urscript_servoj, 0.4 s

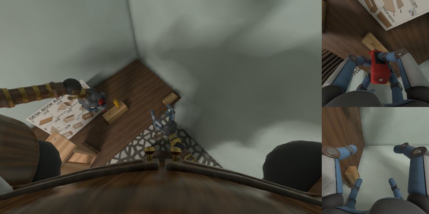R joints -35 -25 -3 86 23 31 24, 474 12 169, 90 44 -1, 31 -64 71, 144, tips 0 -82 179, 81 0 179, 0 82 179, -82 1 179. L joints 80 84 -130 118 57 -53 -82, 487 425 249, 14 -5 -99, 68 73 6, 30, tips 0 25 175, 12 -15 170, -24 -25 175, -34 15 179. Torso joints 613. Base. Camera 95 5 1075, 42 1 -91, 2 -100 0
servoj([-0.6080, -0.4399, -0.0572, 1.5015, 0.4045, 0.5475, 0.4140]) # right
rq_move(67) # right
set_thumb([0.000, -0.082, 0.179]) # right
set_index([0.081, 0.000, 0.179]) # right
set_middle([0.000, 0.082, 0.179]) # right
set_ring([-0.082, 0.001, 0.179]) # right
servoj([1.3974, 1.4589, -2.2618, 2.0658, 0.9988, -0.9165, -1.4358]) # left
rq_move(216) # left
set_thumb([0.000, 0.025, 0.175]) # left
set_index([0.012, -0.015, 0.170]) # left
set_middle([-0.024, -0.025, 0.175]) # left
set_ring([-0.034, 0.015, 0.179]) # left
set_torso([0.613])
set_base([0.000, 0.000, 0.0000])

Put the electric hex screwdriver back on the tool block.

set_index([0.082, 0.000, 0.179]) # right
set_ring([-0.082, 0.000, 0.179]) # right
servoj([1.3647, 1.4476, -2.2735, 2.0134, 1.0649, -0.9121, -1.4825]) # left
rq_move(236) # left
set_thumb([0.003, -0.006, 0.153]) # left
set_index([-0.010, 0.009, 0.155]) # left
set_middle([-0.015, 0.015, 0.148]) # left
set_ring([0.019, 0.000, 0.141]) # left
set_base([0.000, 0.000, -0.0003])
